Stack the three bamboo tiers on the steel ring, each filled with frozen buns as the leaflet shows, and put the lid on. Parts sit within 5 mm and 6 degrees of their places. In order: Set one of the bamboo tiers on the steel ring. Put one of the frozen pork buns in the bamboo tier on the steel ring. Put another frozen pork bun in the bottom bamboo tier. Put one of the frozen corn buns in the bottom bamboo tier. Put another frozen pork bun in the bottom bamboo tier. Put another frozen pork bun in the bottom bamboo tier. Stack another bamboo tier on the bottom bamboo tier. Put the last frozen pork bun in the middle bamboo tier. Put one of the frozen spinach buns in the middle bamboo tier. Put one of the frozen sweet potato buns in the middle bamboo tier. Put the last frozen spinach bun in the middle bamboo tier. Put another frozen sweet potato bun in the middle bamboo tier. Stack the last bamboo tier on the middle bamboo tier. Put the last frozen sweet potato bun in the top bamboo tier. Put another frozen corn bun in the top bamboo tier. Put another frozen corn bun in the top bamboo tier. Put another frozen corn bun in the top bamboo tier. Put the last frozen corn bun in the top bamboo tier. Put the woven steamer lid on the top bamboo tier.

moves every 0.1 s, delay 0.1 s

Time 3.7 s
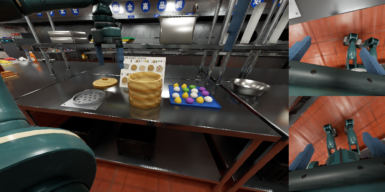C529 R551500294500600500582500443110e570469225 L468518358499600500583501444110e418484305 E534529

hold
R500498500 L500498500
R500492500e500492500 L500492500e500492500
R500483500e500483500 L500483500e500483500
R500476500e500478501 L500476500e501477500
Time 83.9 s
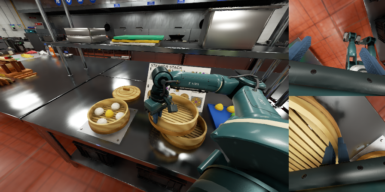C534 R513585333500600499420499440007e587541332 L371516252499600499585501553110e400482185 E468534

R446496506501496500500
R446496506501495500500
R445496506501495500500
R445496506501495500500
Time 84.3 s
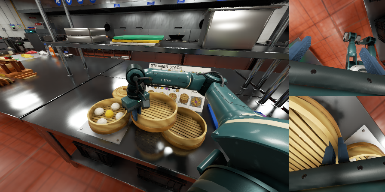C534 R490584336499600499424499435007e564542341 L371516252499600499585501553110e400482185 E468534

R445497507502495500500
R446498507502495500500
R446499507501495500500
R446499508501496500500
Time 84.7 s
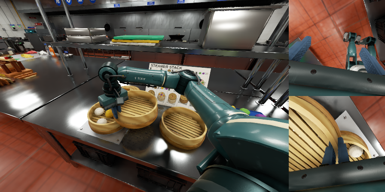C534 R470583338499600499429499430007e541541343 L371516252499600499585501553110e400482185 E468534

R447500508502497500500
R448501508502497500500
R452501507502497500500
R458501507501497500500
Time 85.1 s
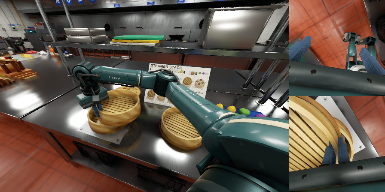C534 R447583341500600499433499426007e519539338 L371516252499600499585501553110e400482185 E468534

R469501506501498500500
R480501504502498500500
R490500503
R497499502
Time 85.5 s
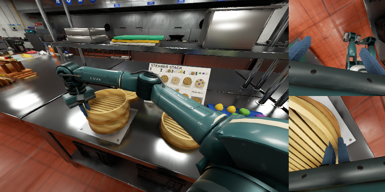C534 R431584343500600499436499423007e505538331 L371516252499600499585501553110e400482185 E468534

hold
hold
hold
R501506501501501498500
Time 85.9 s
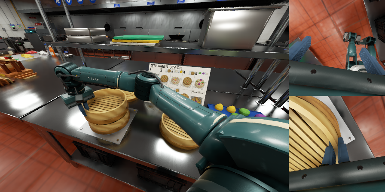C534 R430584343499600500437499423007e504538330 L371516252499600499585501553110e400482185 E468534

R501512501
R501513501
R501508501
R501506500
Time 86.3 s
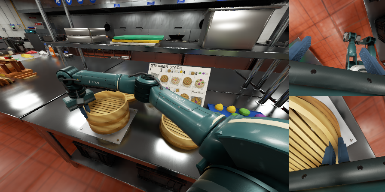C534 R430588343500600500436500423007e503540330 L371516252499600499585501553110e400482185 E468534

R500506500
hold
R500501500501500499500
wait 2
R500501500500500500519
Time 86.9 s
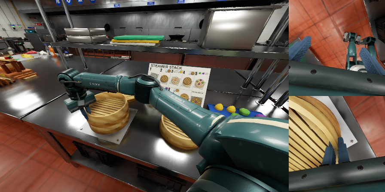C534 R430591344500600500436501423007e503541330 L371516252499600499585501553110e400482185 E468534

hold
hold
hold
hold
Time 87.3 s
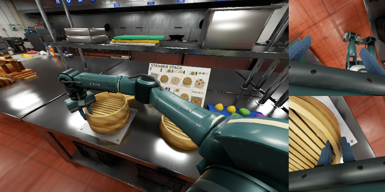C534 R430591344500600500436500423024e504541330 L371516252499600499585501553110e400482185 E468534

hold
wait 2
R500489500
R502477500500500500540
R512467500500500500540
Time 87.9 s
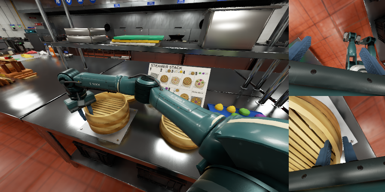C534 R430590344501600500436501423026e503540330 L371516252499600499585501553110e400482185 E468534

R524467501500500500540
R540478502500500500534
R551491501
R558500501
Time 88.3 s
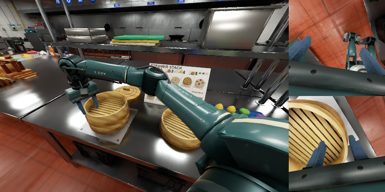C534 R439577344500600501436501423056e513535336 L371516252499600499585501553110e400482185 E468534

R558502501499500499500
R559502501
R558502500
R559503501
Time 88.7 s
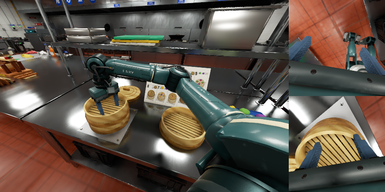C534 R463577344500600501436501423072e536537343 L371516252499600499585501553110e400482185 E468534

R558504501
R558505501
R557507501
R558508501
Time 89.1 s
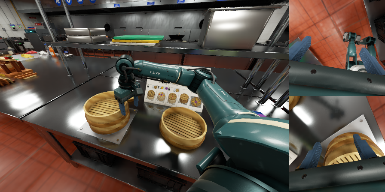C534 R487578345500600501436501423072e560539342 L371516252499600499585501553110e400482185 E468534

R558508501
R557509501
R558510501
R556510501
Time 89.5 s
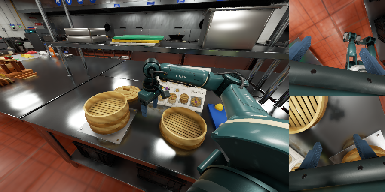C534 R511582345500600501436501423072e584541334 L371516252499600499585501553110e400482185 E468534

R556509501
R556510501
R557510501
R556510501
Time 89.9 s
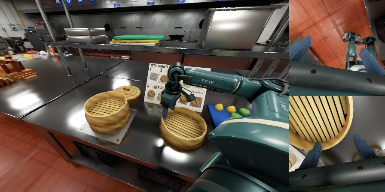C534 R532585345501600501436501423072e604540318 L371516252499600499585501553110e400482185 E468534

R556510501
R556510501
R557510502e521492456
R557510502e516493459
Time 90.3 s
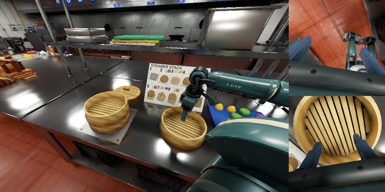C534 R559590345501600500436501423072e617535299 L371516252499600499585501553110e400482185 E468534

R557510502e512495463
R557510501500500500500
R557510501
R557510501
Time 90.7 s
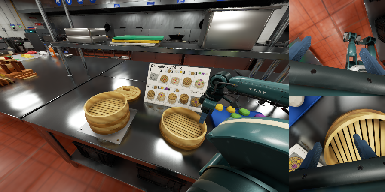C534 R579594346501600500436501423072e622533283 L371517252499600499585501553110e400483185 E468534

R555510501e503499481
R551509501
R544507501
R534505501
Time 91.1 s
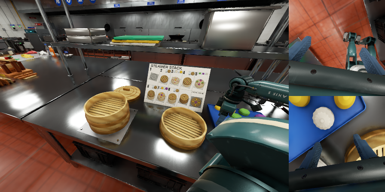C534 R605599346501600500436501423072e624532274 L371517252499600499585501553110e400483185 E468534

R522504501
R511502500
R504501500
hold
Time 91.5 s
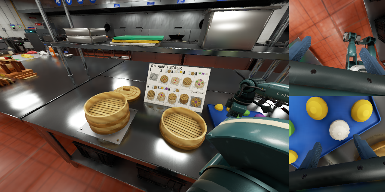C534 R615600346501600500436501423072e624531273 L371517252499600499585501553110e400483185 E468534

hold
R499505498500504500500
R499510495500507500500
R499516493499509500500
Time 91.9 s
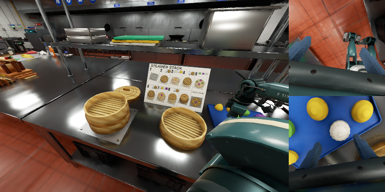C534 R616601346501600500435501424072e624531273 L371517252499600499585501553110e400483185 E468534

R499520493499509501500e500503500
R499522496500506501500e500504501
R499521498e500504503
R500516500e500503504
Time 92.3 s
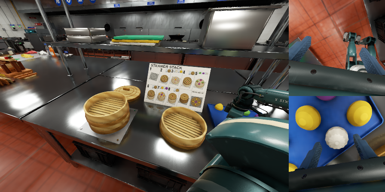C534 R615608344500600499426500432072e624531273 L371516252499600499585501553110e400482185 E468534

R500511500500500500460
R500506500500500500460
R500503500500500500460
R500501500500500500460
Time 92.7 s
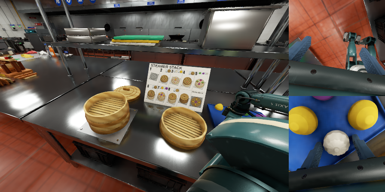C534 R615614344500600499426500432062e624532274 L371516252499600499585501553110e400482185 E468534

R500501500500500500460
R500501500500500500490
R500501500500500500490
R500501500500500500490
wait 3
R500490500
R499478500
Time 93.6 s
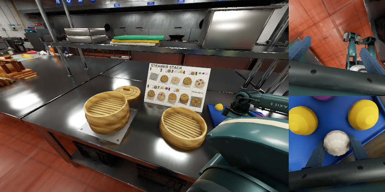C534 R615614344500600500426500432054e624532274 L371516252499600499585501553110e400482185 E468534

R490467501
R478464502e500498498
R463471504e500502505
R452481506
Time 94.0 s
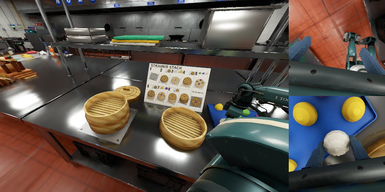C534 R611602344500600500426500432054e624531272 L371516252499600499585501553110e400482185 E468534

R446486507
R446487507
R445487507
R445487507
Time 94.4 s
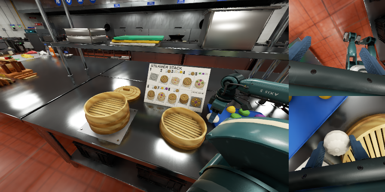C534 R590595347500600500426500432054e623532280 L371517252499600499585501553110e400483185 E468534

R445487506
R445486506
R444486506
R445487507
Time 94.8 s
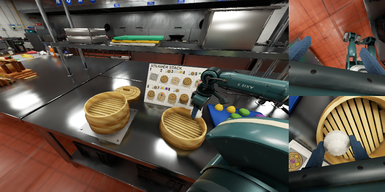C534 R567590350500600500426500433054e619534295 L371517252499600499585501553110e400483185 E468534

R445487507500499500500
R446486507
R446486507
R446487507e461505541
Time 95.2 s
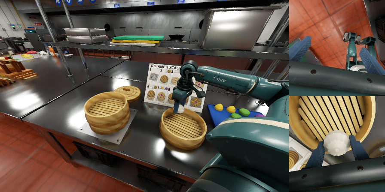C534 R544584353500600500427500432054e608539314 L371517252499600499585501553110e400483185 E468534

R445487507e457500539
R446488506500500500500e455500534
R445489506e452500531
R445491507
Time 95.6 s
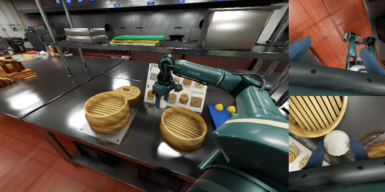C534 R524580355500600500427500432054e590540330 L371517252499600499585501553110e400483185 E468534

R444493507
R445495507
R444496507
R444498506e447490509
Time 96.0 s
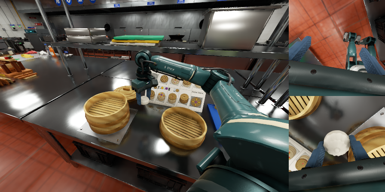C534 R498576358500600499426500432054e568539340 L371517252499600499585501553110e400483185 E468534

R444501507e447488506
R445502508e446490502
R445504508e445494498
R446504507
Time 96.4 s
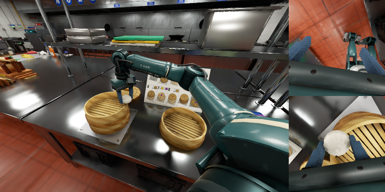C534 R474576361501600499427500432054e545536343 L371517252499600499585501553110e400483185 E468534

R450504506
R457505506
R468504505
R479502504
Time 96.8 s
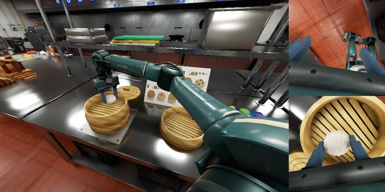C534 R456577363501600499426500432054e523534340 L371517252499600499585501553110e400483185 E468534

R489501503
hold
hold
hold
